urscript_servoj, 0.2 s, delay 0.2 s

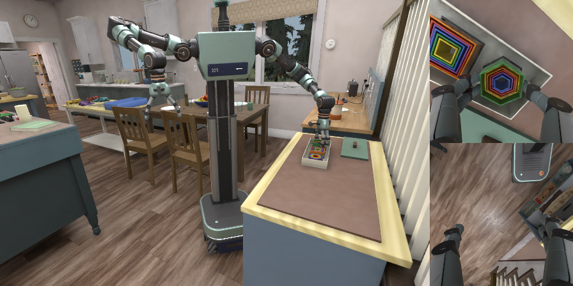R joints -19 111 130 -86 62 133, 363 -368 309, 0 0 -100, 0 100 0, 126, tips 0 -75 146, 12 74 147, -12 74 147. L joints -25 56 97 54 -69 -4, 313 495 52, 0 -1 -100, -98 18 0, 63, tips 0 41 145, 12 -39 147, -12 -39 146. Torso joints 842. Base. Camera 1356 -297 534, -92 15 -36, 18 98 -5
servoj([-0.3349, 1.9448, 2.2687, -1.5089, 1.0773, 2.3163]) # right
rq_move(0) # right
set_thumb([0.000, -0.075, 0.146]) # right
set_index([0.012, 0.074, 0.147]) # right
set_middle([-0.012, 0.074, 0.147]) # right
servoj([-0.4340, 0.9787, 1.6903, 0.9487, -1.2006, -0.0753]) # left
rq_move(127) # left
set_thumb([0.000, 0.041, 0.145]) # left
set_index([0.012, -0.039, 0.147]) # left
set_middle([-0.012, -0.039, 0.146]) # left
set_torso([0.842])
set_base([0.000, 0.000, 0.0000])

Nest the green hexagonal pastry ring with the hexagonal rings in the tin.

servoj([-0.4084, 0.9336, 1.6576, 0.9171, -1.2105, -0.1060]) # left
rq_move(157) # left
set_thumb([0.000, 0.029, 0.143]) # left
set_index([0.012, -0.031, 0.146]) # left
set_middle([-0.012, -0.031, 0.146]) # left
